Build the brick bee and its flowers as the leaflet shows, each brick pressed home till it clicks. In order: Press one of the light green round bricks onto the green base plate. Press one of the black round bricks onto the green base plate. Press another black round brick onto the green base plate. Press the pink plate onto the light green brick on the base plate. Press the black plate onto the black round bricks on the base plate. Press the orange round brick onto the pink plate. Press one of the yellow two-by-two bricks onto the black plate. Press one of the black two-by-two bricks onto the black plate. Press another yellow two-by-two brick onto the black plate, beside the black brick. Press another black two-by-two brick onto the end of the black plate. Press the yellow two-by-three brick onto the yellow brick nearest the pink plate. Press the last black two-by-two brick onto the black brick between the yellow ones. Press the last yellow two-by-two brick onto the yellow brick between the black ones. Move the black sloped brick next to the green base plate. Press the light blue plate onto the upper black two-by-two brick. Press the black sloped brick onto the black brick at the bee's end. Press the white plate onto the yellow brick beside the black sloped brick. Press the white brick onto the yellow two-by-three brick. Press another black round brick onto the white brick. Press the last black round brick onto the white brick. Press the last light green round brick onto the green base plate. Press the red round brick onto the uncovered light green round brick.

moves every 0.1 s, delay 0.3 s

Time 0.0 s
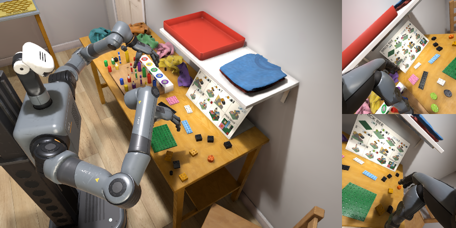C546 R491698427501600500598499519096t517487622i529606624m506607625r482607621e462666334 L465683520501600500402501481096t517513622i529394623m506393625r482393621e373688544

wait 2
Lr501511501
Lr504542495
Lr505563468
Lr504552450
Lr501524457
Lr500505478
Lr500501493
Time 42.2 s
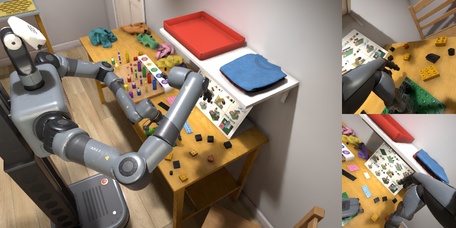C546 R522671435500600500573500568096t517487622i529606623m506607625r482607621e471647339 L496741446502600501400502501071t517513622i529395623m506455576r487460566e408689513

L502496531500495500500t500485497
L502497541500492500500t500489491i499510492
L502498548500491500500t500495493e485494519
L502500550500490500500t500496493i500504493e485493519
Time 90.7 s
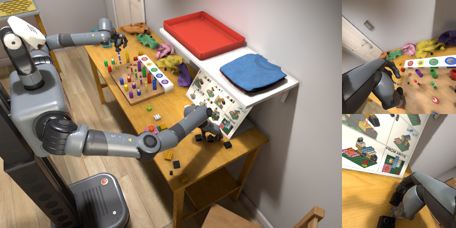C546 R551750451501600499600499491042t517517623i526576624m506576624r487541567e475678383 L422697581500600500468500405013t517474607i526433609m506456575r487460567e325664537

Rt501513497i499491498m500491498r500500498
Rt502522493i499486497m500487496r500500497
R499498500t503527490i499486496m500487495
R496491500500499500500t503528490i499485496m500487495r500500497
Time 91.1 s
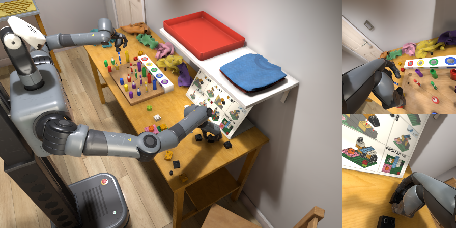C546 R551750451501600499600499491028t517525623i526570624m506571624r487540566e475678383 L422697581500600500468500405013t517474607i526433609m506456575r487460567e325664537

R490482500500498500500t503527491m500486495r500500497
R477478501500495500500e502498474
R464479502500492501500t503526491m500487495r500500497
R455484502500489501500t503525492i499487497m500488496
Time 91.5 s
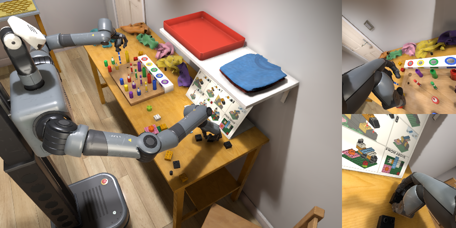C546 R550749451501600499600499492026t517527623i526569624m506569624r487540563e475677382 L422697581500600500468500405013t517474607i526433609m506456575r487460567e325664537

R449490503500487501500t502524492r500501497
R447495504500487501500t502523493i499488497m500489496
R447497504500486501500t502521493
R447499504500486502500t503520494i499489497m500489496r500501499
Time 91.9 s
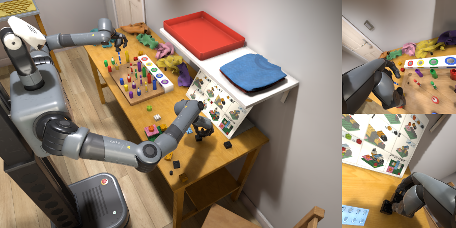C546 R534739452502600500600498506026t517526623i525568624m506568624r487540559e476676366 L422697581500600500468500405013t517474607i526433609m506456575r487460567e325664537

R448501503500487502500m500490496e495505485
R451501503500488501500t502519495m500490497r500501499
R456501503500490501500
R467501503500493501500
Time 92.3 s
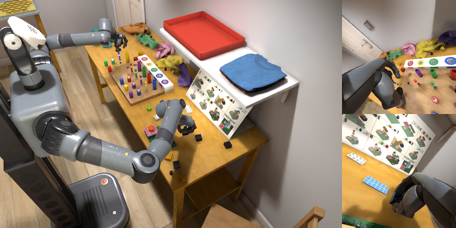C546 R514738454501600500597499523026t517526623i525568624m506569624r487542557e475675360 L422697581500600500468500405013t517474607i526433609m506456575r487460567e325664537

R477501502499495501500t502520494i499490498m500491497
R488501501
R496500500500499500500
R499500500
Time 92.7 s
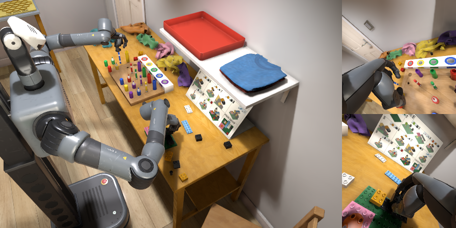C546 R495738455500600500592500538026t517525623i525568624m506568624r486543556e474677356 L422697581500600500468500405013t517474607i526433609m506456575r487460567e325664537

hold
hold
R499501503500499499500
R498503506501499498500
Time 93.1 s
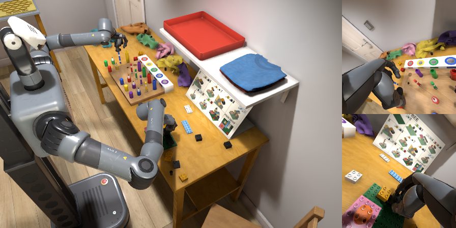C546 R493739455500600500592500540026t517526623i525568625m506568624r486543556e474677356 L422697581500600500468500405013t517474607i526433609m506456575r487460567e325664537

R499506505
R499507502500500499500
R499505501
R500502500
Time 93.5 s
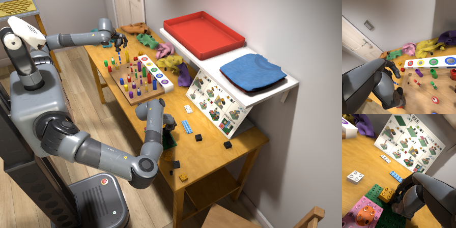C546 R492740457502600501591498540026t517526623i525568625m506568624r486543556e474678357 L422697581500600500468500405013t517474607i526433609m506456575r487460567e325664537

hold
hold
hold
hold
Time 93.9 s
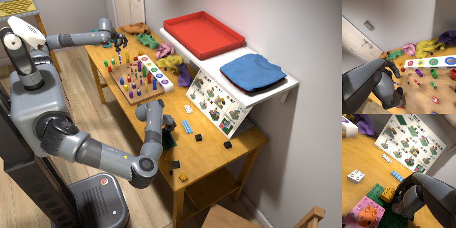C546 R492741457503600501591497540026t517526623i525568625m506568624r486543556e473679358 L422697581500600500468500405013t517474607i526433609m506456575r487460567e325664537

R500501499
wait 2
R500502499500499500500
R500503499
R500509500500499500500
R500515500
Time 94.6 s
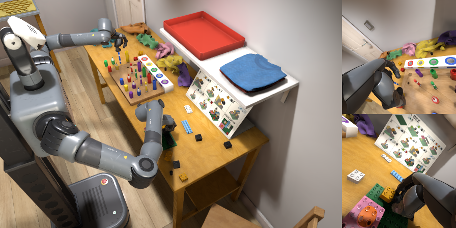C546 R492741457503600501591497541026t517526623i525568625m506568624r486543556e473679358 L422697581500600500468500405013t517474607i526433609m506456575r487460567e325664537

R500514499
R500509499t503521494i499489497m500490497
R501503499t503522494i499488497
R500499499t503523493m500489496
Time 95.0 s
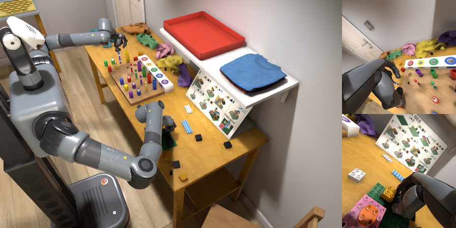C546 R492743457503600501591496542026t517526623i525568625m506568624r486543556e473679358 L422696581500600500468500405013t517474607i526433609m506456575r487460567e325664537

R500498499
hold
hold
Rt503522494m500490497
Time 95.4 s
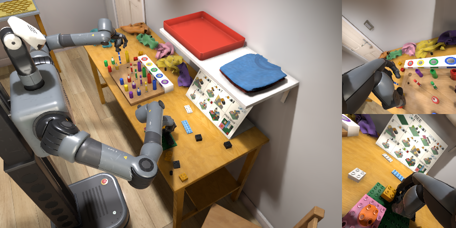C546 R492743457503600500591497542026t517526623i525568625m506568624r486543556e473679357 L422697581500600500468500405013t517474607i526433609m506456575r487460567e325665537

hold
Rt503520494i499489497
Rm500491497
R500499501t503518495i499490497
Rt502518495
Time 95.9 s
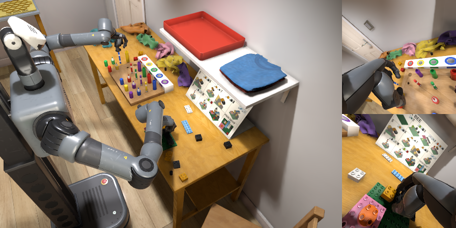C546 R492743457503600501591497542026t517526623i525568625m506568624r486543556e473679357 L422697581500600500468500405013t517474607i526433609m506456575r487460567e325664537

R500499500m500492497
hold
hold
Rt502519495
Rt501509498i500495499m500496499
